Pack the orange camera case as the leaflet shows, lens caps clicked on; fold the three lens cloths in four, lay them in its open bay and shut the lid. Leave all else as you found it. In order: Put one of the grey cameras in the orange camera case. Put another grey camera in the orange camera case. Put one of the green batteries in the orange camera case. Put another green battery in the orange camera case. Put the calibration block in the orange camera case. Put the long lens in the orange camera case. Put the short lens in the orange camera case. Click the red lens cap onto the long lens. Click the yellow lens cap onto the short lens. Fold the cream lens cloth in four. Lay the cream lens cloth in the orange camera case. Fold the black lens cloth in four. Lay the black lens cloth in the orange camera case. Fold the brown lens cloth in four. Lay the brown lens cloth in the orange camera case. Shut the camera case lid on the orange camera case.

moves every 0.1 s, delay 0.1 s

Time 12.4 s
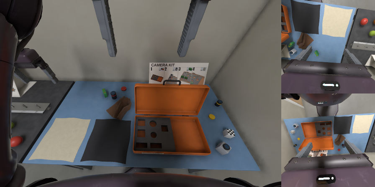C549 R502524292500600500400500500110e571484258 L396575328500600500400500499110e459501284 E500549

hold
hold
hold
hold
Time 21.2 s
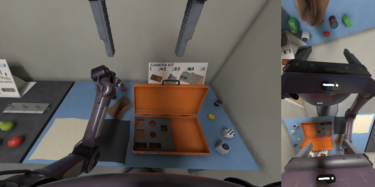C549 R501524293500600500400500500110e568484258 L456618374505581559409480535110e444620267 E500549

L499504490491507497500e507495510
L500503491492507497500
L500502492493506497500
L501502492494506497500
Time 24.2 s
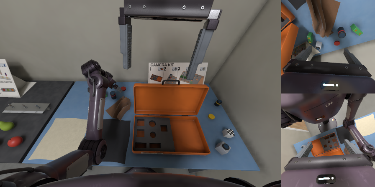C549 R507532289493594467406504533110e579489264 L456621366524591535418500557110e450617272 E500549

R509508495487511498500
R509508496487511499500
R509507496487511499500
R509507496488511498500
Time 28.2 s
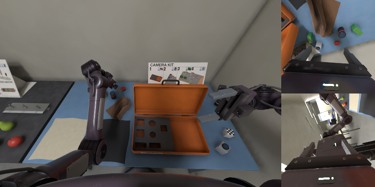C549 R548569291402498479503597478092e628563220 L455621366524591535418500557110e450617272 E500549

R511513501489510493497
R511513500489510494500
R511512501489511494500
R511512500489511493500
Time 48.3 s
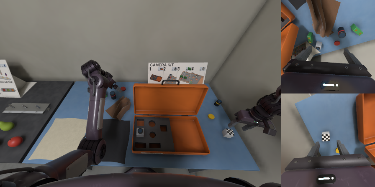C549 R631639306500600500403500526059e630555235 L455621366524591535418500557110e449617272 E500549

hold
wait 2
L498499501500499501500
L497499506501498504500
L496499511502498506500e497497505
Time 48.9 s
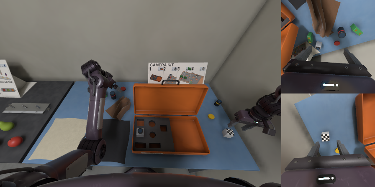C549 R631639306500600500403500526059e630555235 L455621366523591535418499557110e449617272 E500549

L496499515503498508500e497497505
L497498519505497509500e494496507
L497497523507496510500e491495508
L499497526508497511500e489494509
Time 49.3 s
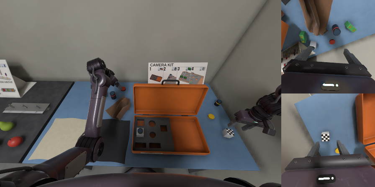C549 R631639306500600500403500526059e630555235 L454621375509591541416484553110e445615275 E500549

L503497529510498510500e488493510
L507499530511499509500e487493510
L512501529511500507500e485492510
L516505526511502504500e485490510
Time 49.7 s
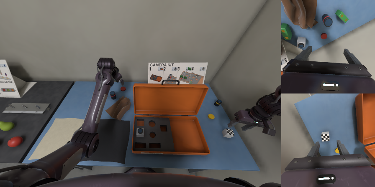C549 R631639306500600500403500526059e630555234 L455620386495585552418466547110e440613279 E500549

L518510522510504501500e484490510
L520516516507505498500e484489510
L519523508503506496500e484488510
L516528500500506494500e484488509
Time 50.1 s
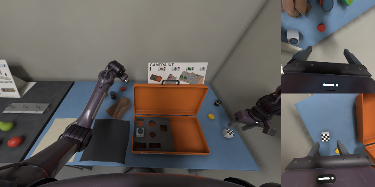C549 R631639306500600500403500526059e630555234 L464625397494577563422457545110e433609283 E500549

L509529493497505491500e483488508
L501522489495502489500e481488506
L494511486495500488500e479489504
L490502484496498487500e478490501
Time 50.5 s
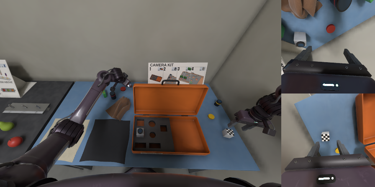C549 R631639306500600500403500526059e630555234 L468637395507579561420468551110e424604285 E500549

L488498483495497487500e479491499
L488499482494498489500e482491499
L490500482493498491500e485492500
L491500483493497493500e488492500
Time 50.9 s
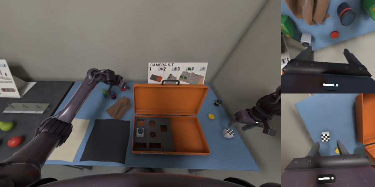C549 R631639306500600500403500526059e630555234 L464638388520581555414487550110e415601284 E500549

L491500486495498495500e491494500
L493499489496498496500e493495500
L495500493497499497500
L498499497
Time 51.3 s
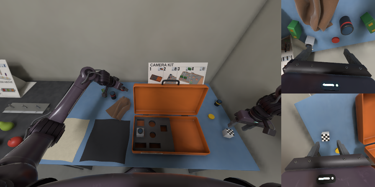C549 R631639306500600500403500526059e630555234 L461638382525584549412499547110e409598283 E500549

hold
hold
hold
hold
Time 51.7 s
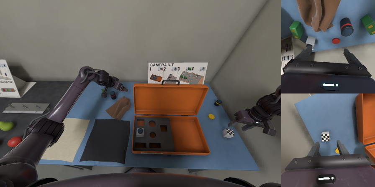C549 R631639306500600500403500526059e630555234 L461638382526584548412500547110e409598283 E500549

hold
L498499499
hold
L498499499
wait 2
L503500499500502500496
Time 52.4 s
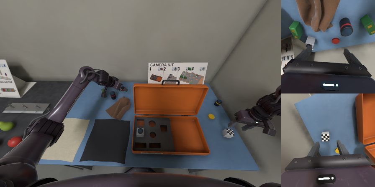C549 R631639306500600500403500526059e630555234 L460638382526584548412500547110e409598283 E500549

L508501500499504500487
L513502501499506501500
L518503502499509501475
L523503503499511501500
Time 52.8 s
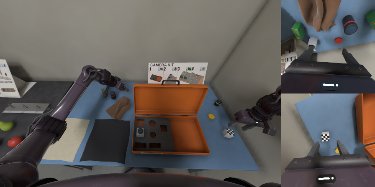C549 R631639306500600500403500526059e630555234 L466639383529585544417500556086e413597287 E500549

L525503503499512501488
L526503503499513501500
L525503503499513501495
L523505502499510501500
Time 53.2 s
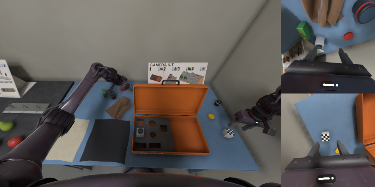C549 R631639306500600500403500526059e630555234 L476641385535586537428500569069e418594291 E500549

L520506502499507501500
L518508502500504500500
L516509502
L512508500
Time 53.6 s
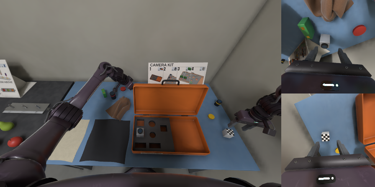C549 R631639306500600500403500526059e630555234 L486645386537587533434500575069e426591296 E500549

L508505500
L504502499
hold
hold
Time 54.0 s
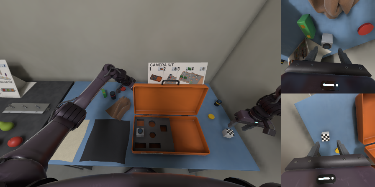C549 R631639306500600500403500526059e630555234 L489647387537587533434500575069e429591296 E500549

hold
L502504500500500500497
L505509502500500500494
L508513503
L509515504
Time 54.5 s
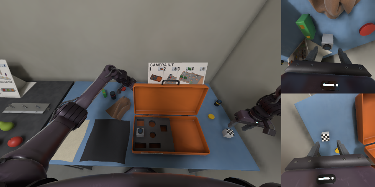C549 R631639306500600500403500526059e630555234 L491649387537587533434500575069e431591297 E500549

L507516503
L504515501
L501513500
L501509499
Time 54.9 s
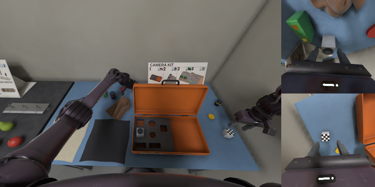C549 R631639306500600500403500526059e630555234 L494657389537587533434500575063e436591297 E500549

L500504499
hold
hold
hold
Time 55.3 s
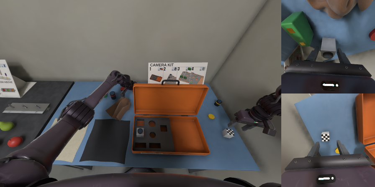C549 R631639306500600500403500526059e630555234 L494659390537587533434500575063e437591298 E500549

L499499498500501500460
L499499498500501500460
L499498498500500500460
L499499498
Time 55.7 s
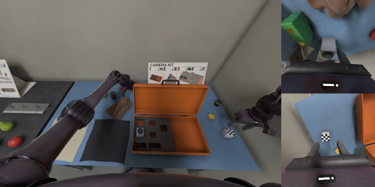C549 R631639306500600500403500526059e630555234 L494659390538587533435500576056e437591298 E500549

L499499498500500500460
L499499498500500500490
L499499498500500499490
L499499498500500499490
L499500498500500500500
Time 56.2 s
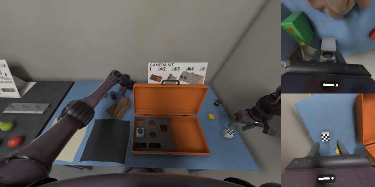C549 R631639306500600500403500526059e630555234 L494659390538587533435500576044e437591298 E500549

hold
hold
hold
hold
L498492498
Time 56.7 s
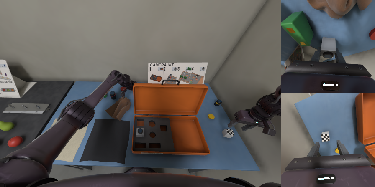C549 R631639306500600500403500526059e630555234 L494659390537587533435500576044e437591298 E500549

L496483497
L494474497
L493469496
L491471494501499499500
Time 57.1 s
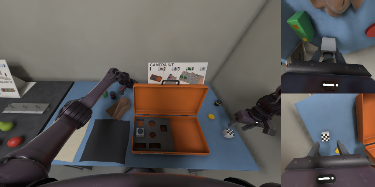C549 R631639306500600500403500526059e630555234 L493653389538587533435500576044e434591297 E500549

L488476493501497499500
L481484491503492498500
L476489490505488496500
L472493487506486495500
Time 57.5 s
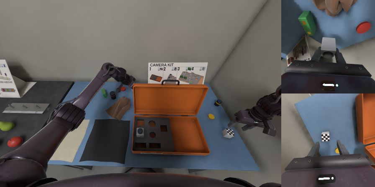C549 R631639306500600500403500526059e630555234 L486643386536585539428499569044e423596291 E500549

L471493486507486495500
L471495486506486495500
L471495486506485496500
L472495485507485496500
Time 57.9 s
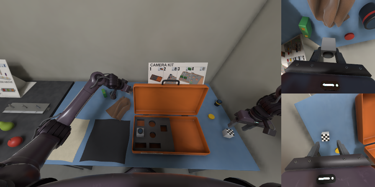C549 R631639306500600500403500526059e630555234 L474640381532578555414499552044e410604278 E500549

L473496482506486496500
L474496478505485497500
L477497474503484498500e480503472
L480498469501484499500
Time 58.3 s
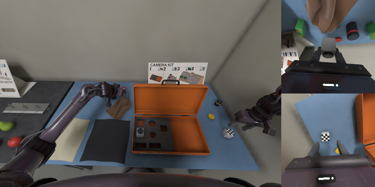C549 R631639306500600500403500526059e630555234 L462639372521571567405500530044e400607263 E500549

L483499466500484500500
L487499462500484500500
L490499460500485500500
L495499458500490500500
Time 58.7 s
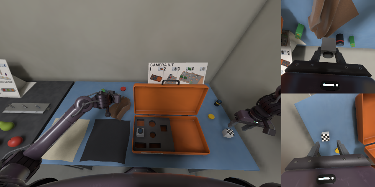C549 R631639306500600500403500526059e630555235 L456638356504571570400500506044e394608252 E500549

L501500456
L506499454
L510498455
L516498461
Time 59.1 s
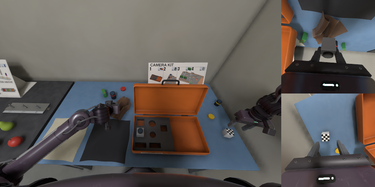C549 R631639306500600500403500526059e630555235 L457638340500571570400500500044e388604245 E500549

L520498467
L526500474498500500500
L531500481495500500500
L540500487494501500500
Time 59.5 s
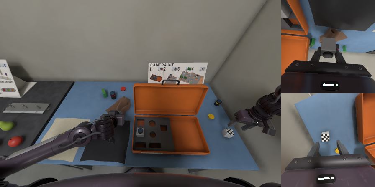C549 R631639306500600500403500526059e630555235 L468637324500573569400500500044e387601250 E500549

L544500494494501500500
L547499499494501500500
L546500500494501500500
L537502501494501500500
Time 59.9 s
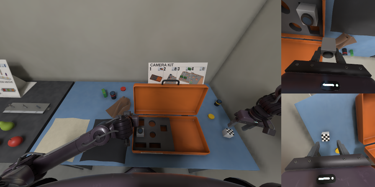C549 R631639306500600500403500526059e630555235 L488637322500579561400500501044e409616257 E500549

L527506501495501499500
L515513502495500499500
L505519503494500500500
L500519503495501500500
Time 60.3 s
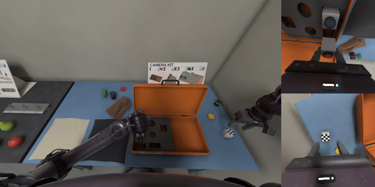C549 R631639306500600500403500526059e630555235 L498642324500584554400500501044e420621256 E500549

L499514503497501500500
L499507501
hold
hold
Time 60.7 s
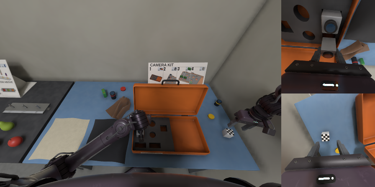C549 R631639306500600500403500526059e630555235 L498648325501587550400500502044e421622255 E500549

hold
L499504499500499500500
L499510499
L499512500
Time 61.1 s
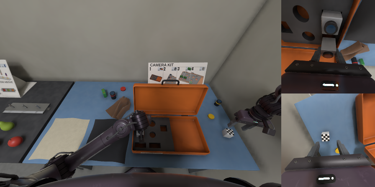C549 R631639306500600500403500526059e630555235 L498650325500587550400500501044e420622256 E500549

L499511499
L499511498
L499511499
L499509499
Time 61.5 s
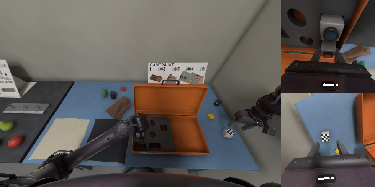C549 R631639306500600500403500526059e630555235 L498655325500587550400500501044e419621257 E500549

L499508499
L499504499
hold
hold
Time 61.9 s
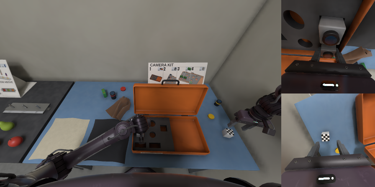C549 R631639306500600500403500526059e630555235 L498657325500586550400500501044e418620258 E500549

L499501499500500500510
L499500499500500500508
hold
hold
hold
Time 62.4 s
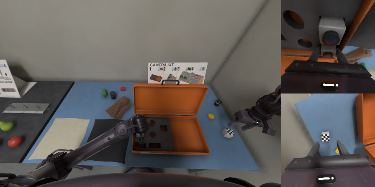C549 R631639306500600500403500526059e630555235 L498657325500587550400500501054e418620258 E500549

hold
hold
hold
hold
L499492497
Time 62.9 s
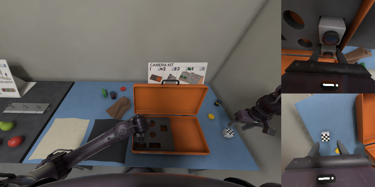C549 R631639306500600500403500526059e630555235 L498657325500587550400500501052e418620258 E500549

L499484495
L499477494
L497472494
L491474495
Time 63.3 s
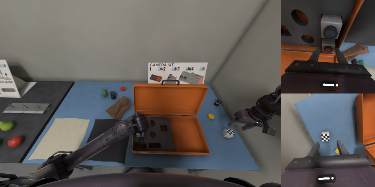C549 R631639306500600500403500526059e630555235 L498649323500587550400500501052e419621256 E500549

L483479496501501500500
L471484497503502500500
L459489499504502500500
L453492501504503499500
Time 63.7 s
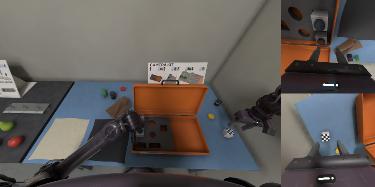C549 R631639306500600500403500526059e630555235 L488641322502585552400500503052e416622249 E500549

L453493503504504499506
L455494507504505500500
L458495512504506500516
L463497514503506500500
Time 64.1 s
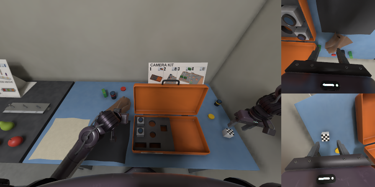C549 R631639306500600500403500526059e630555235 L469638325507582557401500511064e415623227 E500549

L468498514503505500500
L474499513502505500500
L485500507e540501510
L495500502e502503512
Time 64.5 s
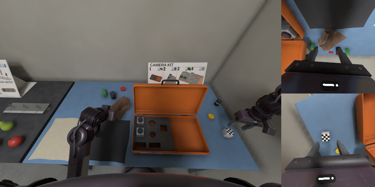C549 R631640307500600500403500526059e630555236 L455638330512580558402501519068e448626215 E500549

Le489504511
Le492503511
Le493503511
Le493503512
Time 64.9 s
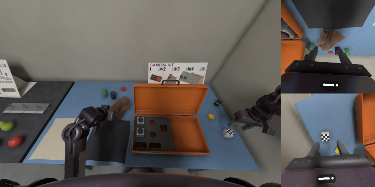C549 R631639307500600500403500526059e630555235 L455638331511580559402500519068e448627219 E500549

Le493502512
Le492502513
Le490502513
Le488502513
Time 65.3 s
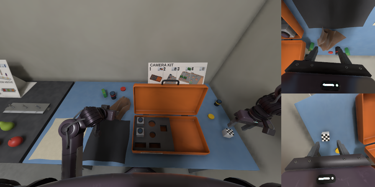C549 R631640306500600500403500526059e630555235 L455638331511580559402500519068e444628224 E500549

Le484501513
Le480500513
Le475499513
Le470497512
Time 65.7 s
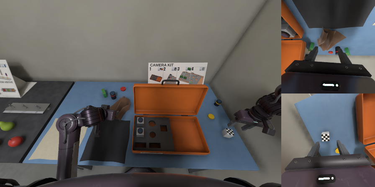C549 R631640306500600500403500526059e630555235 L455638331511580559402500519068e436628229 E500549

Le466494512
Le463491512
Le461489512
Le461485512
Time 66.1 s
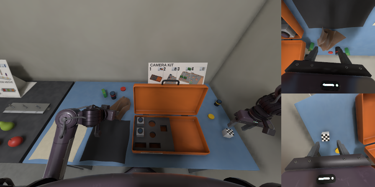C549 R631639306500600500403500526059e630555235 L455638331511580559402500518068e421626233 E500549

Le462482513
Le463480514
L497499500500501500507e464478514
L488500505501503500500e465475505
